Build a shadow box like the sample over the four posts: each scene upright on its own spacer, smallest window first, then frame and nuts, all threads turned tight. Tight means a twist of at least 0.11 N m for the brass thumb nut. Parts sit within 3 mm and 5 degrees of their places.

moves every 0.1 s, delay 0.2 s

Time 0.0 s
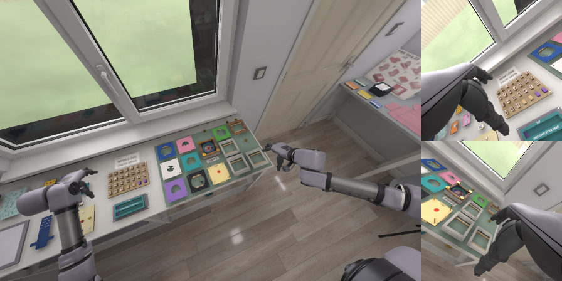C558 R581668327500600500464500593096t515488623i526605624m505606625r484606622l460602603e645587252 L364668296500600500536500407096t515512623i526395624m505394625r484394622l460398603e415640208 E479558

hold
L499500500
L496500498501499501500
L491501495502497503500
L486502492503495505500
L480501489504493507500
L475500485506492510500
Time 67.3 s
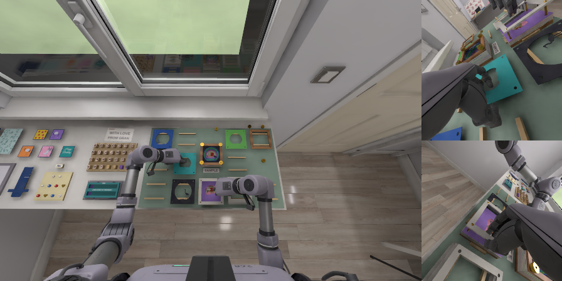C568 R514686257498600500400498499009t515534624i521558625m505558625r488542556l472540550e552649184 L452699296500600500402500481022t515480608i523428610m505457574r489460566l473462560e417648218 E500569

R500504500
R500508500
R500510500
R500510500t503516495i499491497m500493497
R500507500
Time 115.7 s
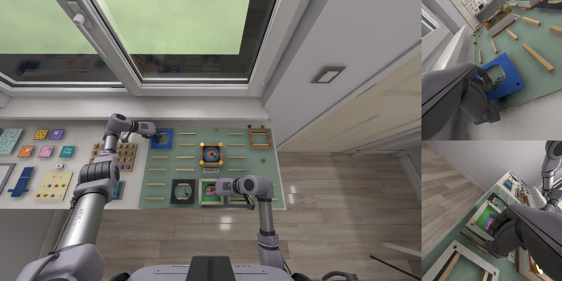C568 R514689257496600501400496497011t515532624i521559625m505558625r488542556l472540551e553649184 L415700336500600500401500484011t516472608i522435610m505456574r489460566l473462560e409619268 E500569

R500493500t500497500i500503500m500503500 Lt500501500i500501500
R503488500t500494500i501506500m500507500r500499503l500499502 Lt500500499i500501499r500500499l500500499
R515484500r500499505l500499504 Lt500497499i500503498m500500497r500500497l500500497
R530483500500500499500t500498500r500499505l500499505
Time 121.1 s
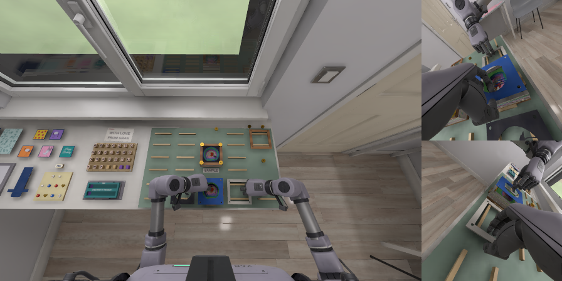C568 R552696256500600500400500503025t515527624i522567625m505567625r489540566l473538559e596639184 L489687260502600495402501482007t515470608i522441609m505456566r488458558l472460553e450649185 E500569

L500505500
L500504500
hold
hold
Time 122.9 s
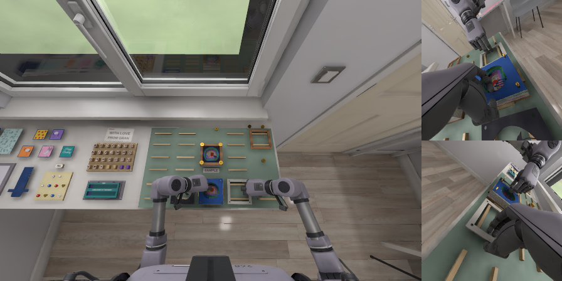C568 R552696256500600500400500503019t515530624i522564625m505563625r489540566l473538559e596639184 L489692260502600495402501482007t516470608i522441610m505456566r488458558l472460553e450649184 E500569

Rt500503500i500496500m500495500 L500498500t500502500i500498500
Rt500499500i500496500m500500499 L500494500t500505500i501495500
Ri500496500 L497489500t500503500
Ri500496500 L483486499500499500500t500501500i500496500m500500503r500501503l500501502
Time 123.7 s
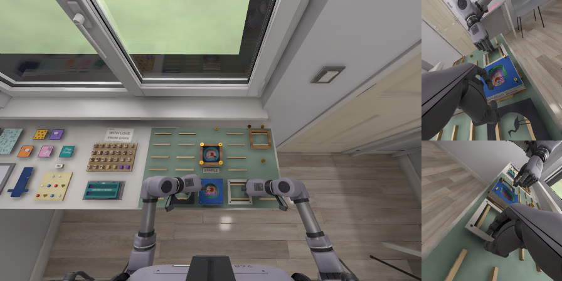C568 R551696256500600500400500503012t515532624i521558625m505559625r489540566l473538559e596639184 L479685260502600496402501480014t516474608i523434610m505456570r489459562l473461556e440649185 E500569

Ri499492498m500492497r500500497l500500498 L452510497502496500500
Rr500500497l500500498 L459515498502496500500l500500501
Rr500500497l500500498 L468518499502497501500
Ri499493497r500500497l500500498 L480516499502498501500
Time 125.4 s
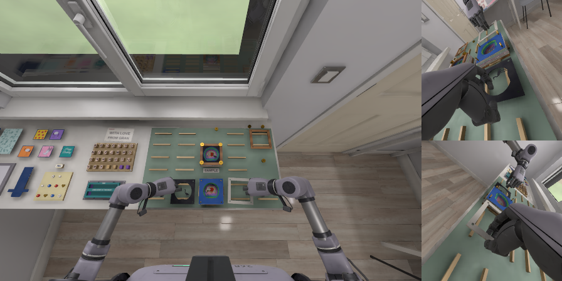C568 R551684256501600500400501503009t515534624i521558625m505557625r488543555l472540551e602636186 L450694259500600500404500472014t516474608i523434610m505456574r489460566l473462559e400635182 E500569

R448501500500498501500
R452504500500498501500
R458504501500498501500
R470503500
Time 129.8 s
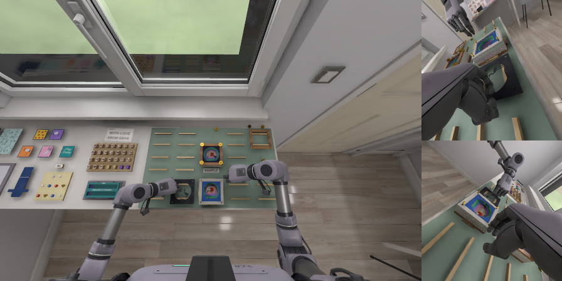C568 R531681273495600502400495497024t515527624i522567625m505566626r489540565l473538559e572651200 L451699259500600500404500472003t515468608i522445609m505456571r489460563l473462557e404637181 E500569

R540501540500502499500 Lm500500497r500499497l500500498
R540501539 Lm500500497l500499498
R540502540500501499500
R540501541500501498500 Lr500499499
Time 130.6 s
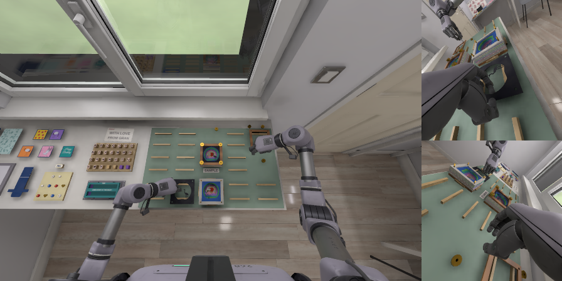C568 R566682308497600501400497500025t515527624i522567625m505566626r489540566l473538559e593640232 L451699259500600500404500472003t515468608i522445609m505456566r488458558l473461553e404637181 E500569

R539506540
R533512535500500498500
R526517527
R517517517
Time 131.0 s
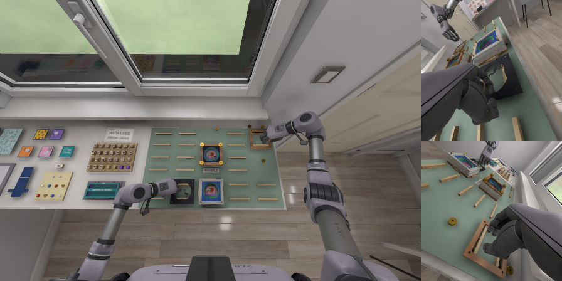C568 R583684324498600500400498501025t515527624i522567625m505566626r489540566l473538559e596631249 L451699259500600500404500472003t515468608i522445609m505456566r488458558l473461553e404637181 E500569

R510512510
R504507504
R501502502500500499500
R499501500
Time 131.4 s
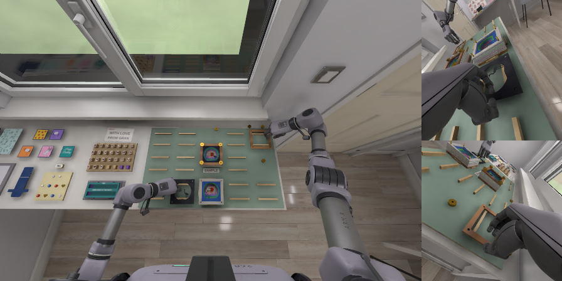C568 R590690331499600500400499501025t515527624i522567625m505566626r489540566l473538559e595621262 L451699259500600500404500472003t515468608i522445609m505456566r488458558l473461553e404637181 E500569

hold
L500500500
L500495500
L500488500
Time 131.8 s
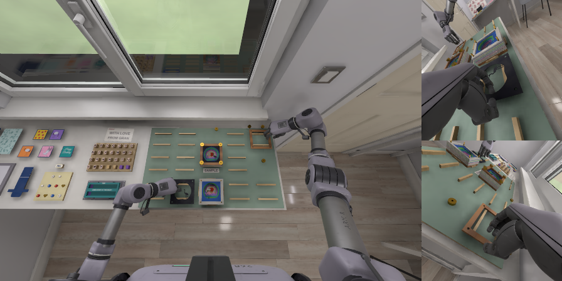C568 R590690331500600500400500501025t515527624i522567625m505566626r489540566l473538559e594620263 L451699259500600500404500472003t515468608i522445609m505456566r488458558l473461553e404637181 E500569

L500476500
L501466500
L507463500
L517470501499500499500
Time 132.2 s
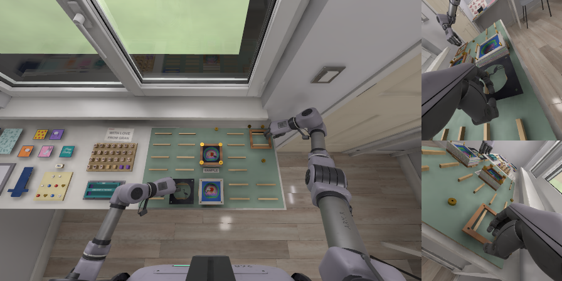C568 R590690331500600500400500501025t515527624i522567625m505566626r489540566l473538559e594620263 L451692259500600500404500472003t515468608i522445609m505456566r488458558l473461553e401636182 E500569

L532483501498500499500
L542497501497500499500
L547504500497500499500
L545504500498501499500
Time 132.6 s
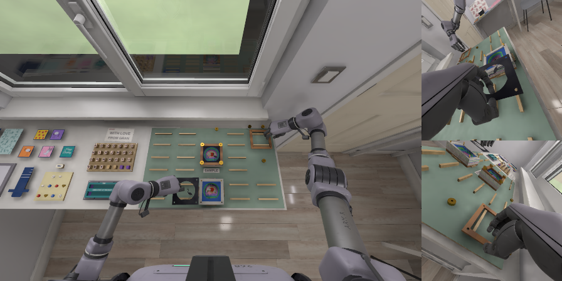C568 R589690331500600500400500501025t515527624i522567625m505566626r489540566l473538559e595620263 L460682259500600498404500472003t515468608i522445609m505456566r488458558l473461553e402637184 E500569

L540503501498501499500
L533503501
R500500500 L523503500499500500500
L514501499
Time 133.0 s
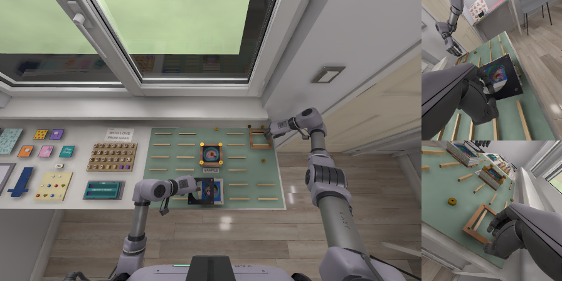C568 R590690331500600500400500501025t515527624i522567625m505566626r489540566l473538559e594620263 L478684259502600495404500473003t515468608i522445609m505456566r488458558l473461553e431647183 E500569

L506500500
hold
hold
hold
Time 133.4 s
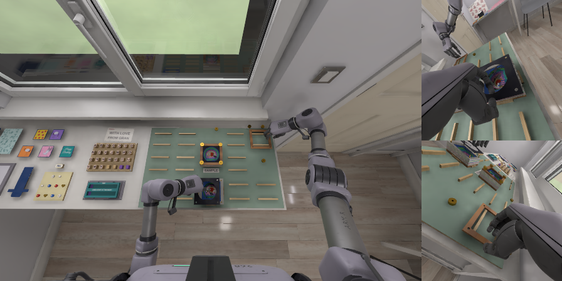C568 R590690331500600500400500501025t515527624i522567625m505566626r489540566l473538559e594620263 L483684259501600495404500473003t515468608i522445609m505456566r488458558l473461553e443648182 E500569

hold
R500507500500501500500 L503503499
R499513500 L507505499
R499515500 L511506499
R500512500501500499500 L511505500501500501500
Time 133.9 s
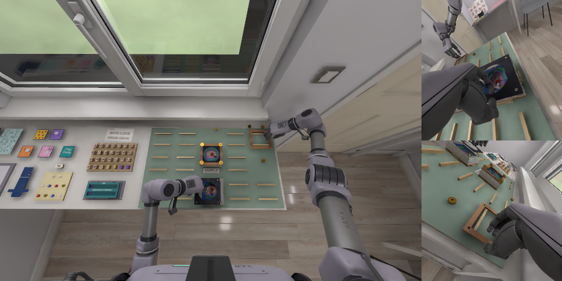C568 R590692331500600499400500502025t515527624i522567625m505566626r489540566l473538559e594620263 L484685258501600495404500473003t515468608i522445609m505456566r488458558l473461553e443648181 E500569

R500508500 L508504500
L504503499
L502503500
L501504500
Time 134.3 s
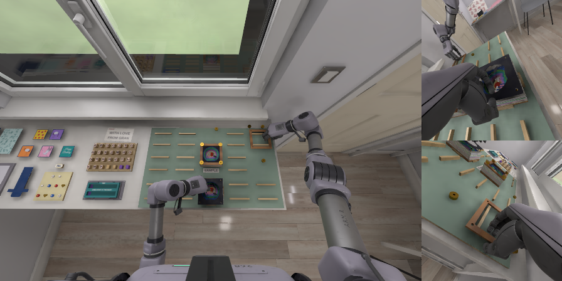C568 R590696331500600500400500502025t515527624i522567625m505566626r489540566l473538559e593619265 L488687258501600495404499473003t515468608i522445609m505456566r488458558l473461553e450647180 E500569

L500505499
L499505500
L500504500
hold
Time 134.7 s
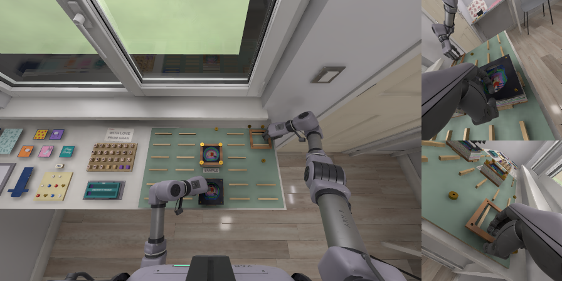C568 R589696331500600500400500502025t515527624i522567625m505566626r489540566l473538559e593619265 L488689258501600495404499473003t515468608i522445609m505456566r488458558l473461553e451647180 E500569

hold
hold
L500502500
L500503500
L500504500
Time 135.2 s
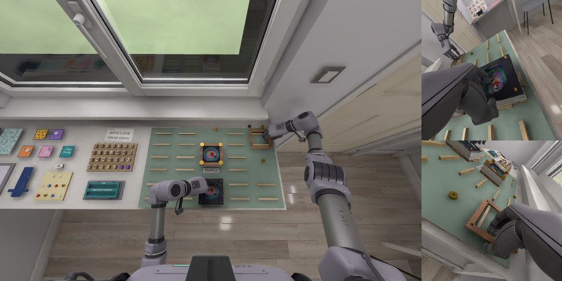C568 R589696331500600500400500502025t515527624i522567625m505566626r489540566l473538559e593619265 L488689258501600495404499473003t515468608i522445609m505456566r488458558l473461553e451647180 E500569

L500503500
hold
hold
hold
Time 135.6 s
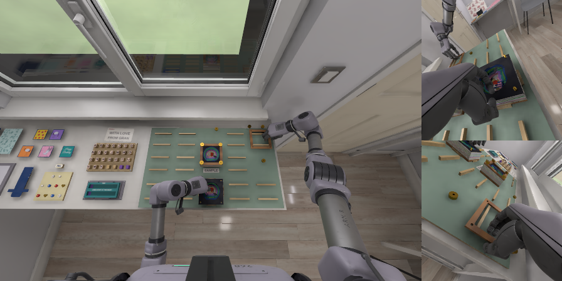C568 R589696331500600500400500502025t515527624i522567625m505566626r489540566l473538559e593619265 L488691258501600495404499473003t515468608i522445609m505456566r488458558l473461553e451647180 E500569

Rt500503500i500496500m500496500 Lt501496499i500503499m500500501r500500501
Rt500505500i500495500m500494500 L500499500t500499499i500498499m500500504r500501504l500500502
Ri499495500m500494500 L500498500t500503500i501492500m500500506r500502507l500501505
Rt500504500i499495500m500494500 Lt500505501i501491500m500500506r500502507l500501506
Rt500504500i499495500m500494500 L500499500i501492501m500500505
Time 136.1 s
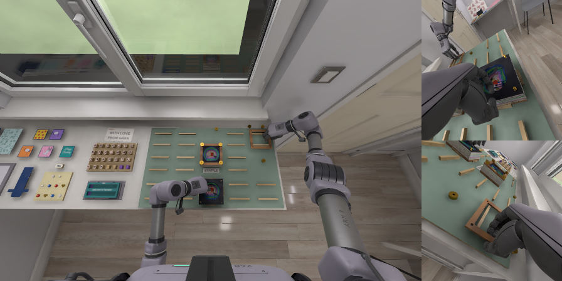C568 R589696331500600500400500502017t515530624i522563625m505562626r489540566l473538559e593619265 L488691258501600495404499473002t515467608i522444609m505456568r488459561l473461554e451647180 E500569

Rt500504500i499494500m500494500 L500498500t500503500i500497500
Rt500499500i499494500m500499499 L500493500i500499500
Rt501505499i500498499m500497498 L500489503
Rt501511497i500497498m500495497r500500498l500500498 L499486518
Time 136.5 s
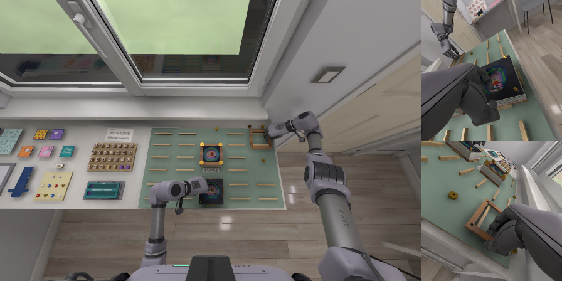C568 R589696331500600500400500502011t515532625i521558626m505557627r489540566l473538559e593619265 L488690258501600495404499473012t515472609i523435610m505457574r489460566l473462560e451647180 E500569

Rt502517495i500495497m500493497r500500497 L498484533501500500500
Ri499493498m500492497l500500497 L498487542505503499500t500499500
Ri499492498r500500497 L498492542509505498500
Ri499492497r500500497l500500498 L497495542512507497500
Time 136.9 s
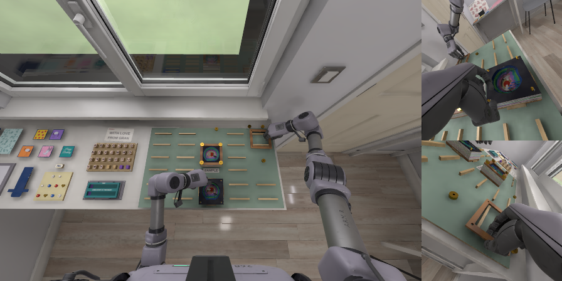C568 R589696331501600500400500502009t515533624i521558625m505557626r489540563l473538558e593619265 L488683268501600497404500473012t515473608i523435609m505456574r489460566l473462560e450650188 E500569

Rt501515495l500500498 L497495542514508497500
Rr500501497l500500498 L497495541515508498500
L498495541515508498500
Rr500501497l500501498 L497496541515509497500
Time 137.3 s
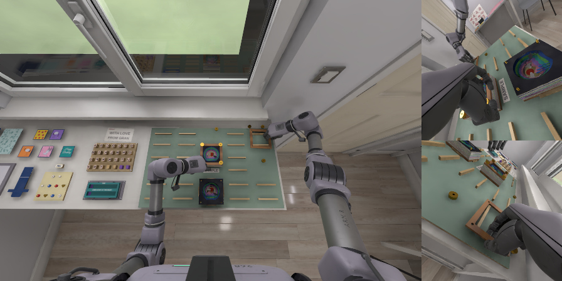C568 R589696331500600500400500502009t515533624i521557625m505557626r489540560l473538555e593619265 L487681286505599514401507484011t515472608i523435609m505456574r489460566l473462560e446652202 E500569

L497496542515509497500
L497496541515508497500
Rr500501499l500501498 L497496541515508497500
L497496541515508497500
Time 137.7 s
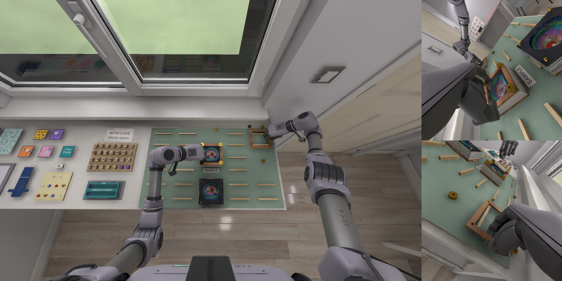C568 R589696331500600500400500502009t515533624i521557625m505557626r488541557l473539553e593619265 L487679304512593534401513499011t515472608i523435609m505456574r489460566l473462560e443652214 E500569

L497496542515508497500
L498497538514507498500
L498497533512506498500
L498498523509505499500
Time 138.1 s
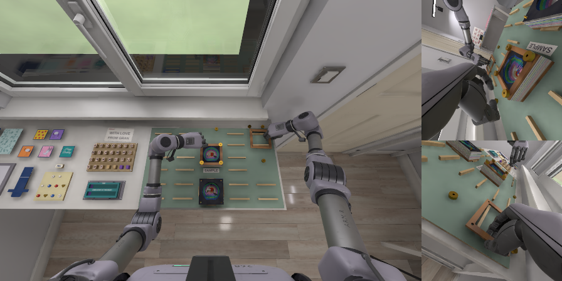C568 R589696331500600500400500502009t515533624i521557625m505557626r488542556l472539551e593619265 L486677323522583551402517515011t515472608i523435609m505456574r489460566l473462560e440651227 E500569

L498499515506503499500
hold
hold
L501500500
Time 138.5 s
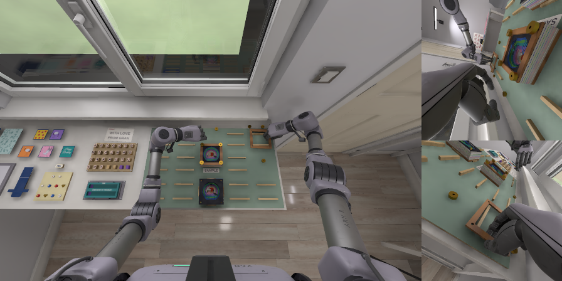C568 R589696331500600500400500502009t515533624i521557625m505557626r488542556l472539551e593619265 L485676332527577558404517523011t515472608i523435609m505456574r489460566l473462560e439648235 E500569

hold
R500499500
R500493500
R499487498
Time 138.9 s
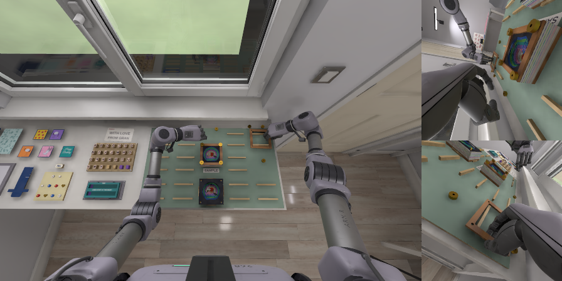C568 R589696331500600500400500502009t515533624i521557625m505557626r488542556l472539551e593619265 L486676332527577558404517522011t515472608i523435609m505456574r489460566l473462560e440648235 E500569

R495480490
R489476479
R481481466 L499500499
R475488457
